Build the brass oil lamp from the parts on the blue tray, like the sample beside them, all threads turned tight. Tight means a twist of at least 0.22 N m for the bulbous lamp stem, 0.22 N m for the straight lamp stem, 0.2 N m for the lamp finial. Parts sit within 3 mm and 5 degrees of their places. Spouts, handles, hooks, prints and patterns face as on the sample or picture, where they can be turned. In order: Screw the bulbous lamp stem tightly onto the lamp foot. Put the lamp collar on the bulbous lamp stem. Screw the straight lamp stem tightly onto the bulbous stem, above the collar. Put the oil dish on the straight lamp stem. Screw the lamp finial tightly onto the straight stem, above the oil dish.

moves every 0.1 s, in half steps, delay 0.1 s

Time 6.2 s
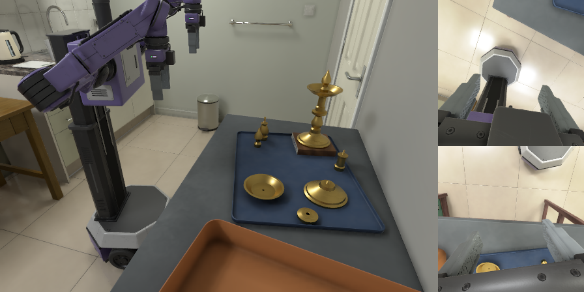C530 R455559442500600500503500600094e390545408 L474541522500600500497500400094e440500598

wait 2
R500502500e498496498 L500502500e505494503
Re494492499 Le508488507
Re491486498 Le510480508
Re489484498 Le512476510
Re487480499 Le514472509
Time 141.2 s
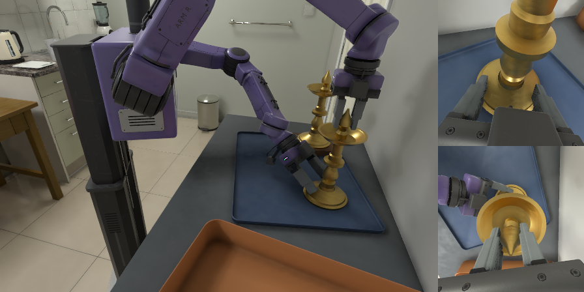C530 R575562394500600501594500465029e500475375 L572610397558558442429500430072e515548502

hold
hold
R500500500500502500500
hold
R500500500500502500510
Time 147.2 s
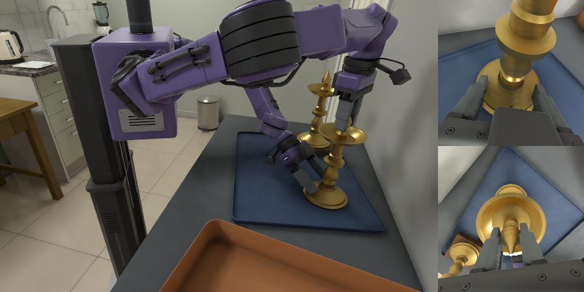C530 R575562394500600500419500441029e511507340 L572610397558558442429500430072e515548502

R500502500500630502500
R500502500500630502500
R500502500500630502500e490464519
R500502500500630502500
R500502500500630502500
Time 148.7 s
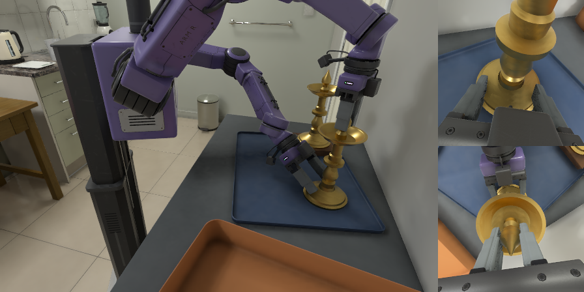C530 R575562394500600500576500565029e503482359 L572610397557558442429500430072e515548502

R500500500500630502500
R500500500500630502500e487476562
R500500500498630502500
R500500500498618502500e490486556
R500500500498596502500
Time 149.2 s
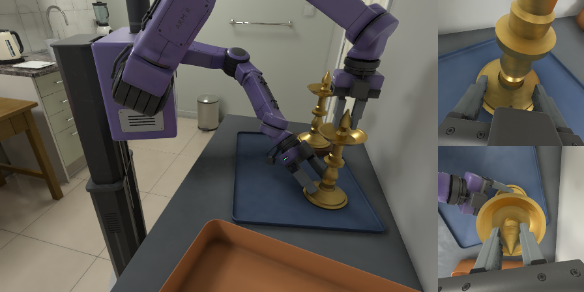C530 R575563394500600501595500470029e500476373 L572610397558558442429500430072e515548502

R500500500498570502500e492492549
R500500500500548500500e491494553
R500500500500532500500
R500500500500522500500e494498536
R500500500500514500500
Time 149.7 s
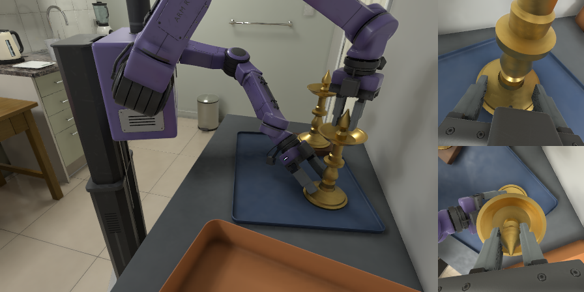C530 R575563394500600501572500431029e499474384 L572610397557558442429500430072e515548502

hold
R500500500500504500500
hold
hold
R500500500500502502531
hold
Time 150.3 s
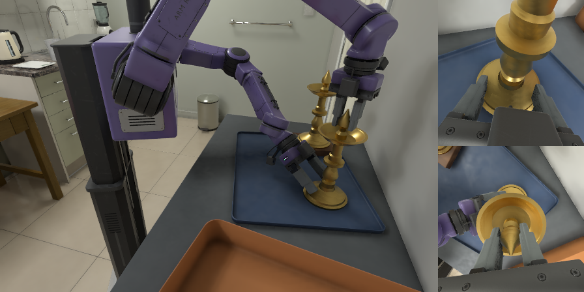C530 R575563394501600500570500429029e498474386 L572610397557558442429500430072e515548502

hold
hold
R499492486e491494506 L493496504
R489476461e477486507 L475472508e503478522
R477456435500500500534e462478504 L456438514e506458536
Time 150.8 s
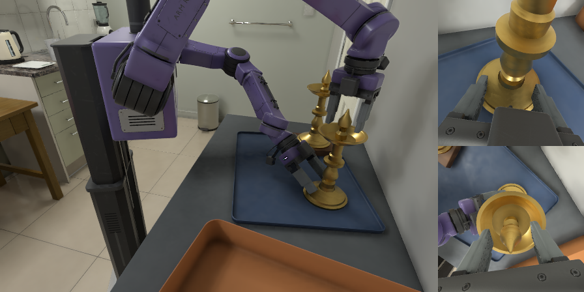C530 R575562393500600501570501428060e498474386 L571610397557558442429500430072e515548502

R465440418e456474493 L438408518e504438544
R462436414e457476491 L429396520500500500522e502428545
R469444423e464482496 L429392520e497424542
R480462445e477490499 L436402518e494430536
R492482471 L446416516e492440530
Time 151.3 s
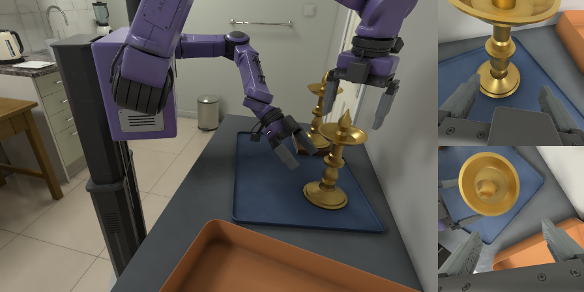C530 R567548375500600501570501429094e488469386 L556587402557558442429500430094e515532513

R498494490 L460442513
L479468507
hold
hold
hold
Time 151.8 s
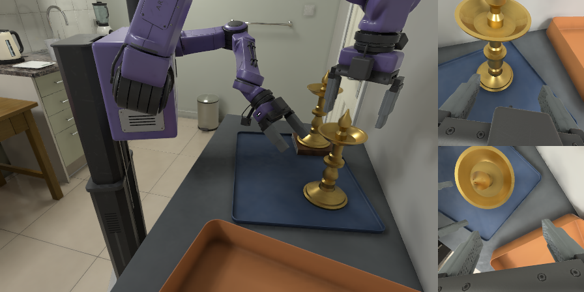C530 R567547373500600501570501429094e488468386 L551579403557558442429500430094e514526516

hold
L498500500
hold
R498500502
R498500502 L498500500
hold
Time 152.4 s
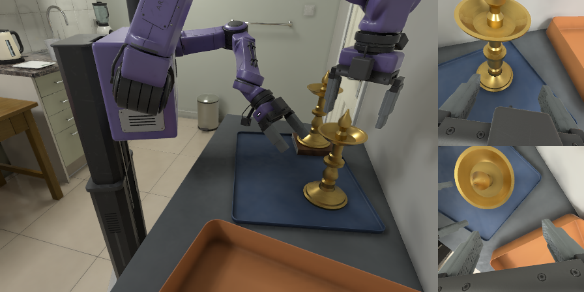C530 R567548373500600501570501429094e487468386 L551579403557558442429500430094e514526516

hold
hold
hold
hold
hold
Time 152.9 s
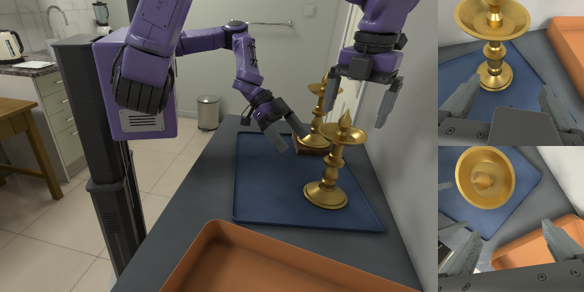C530 R567548374500600501570501429094e487468386 L551579403557558442429500430094e514526516

hold
hold
hold
hold
hold
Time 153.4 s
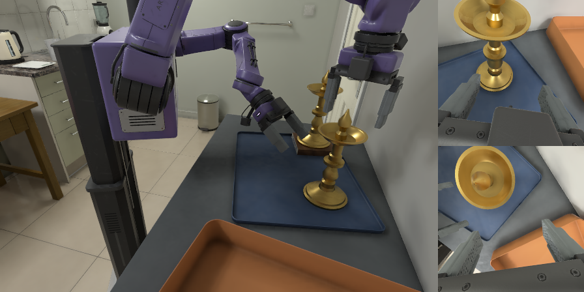C530 R567548374500600501570501429094e487468386 L551579403557558442429500430094e514526516

done
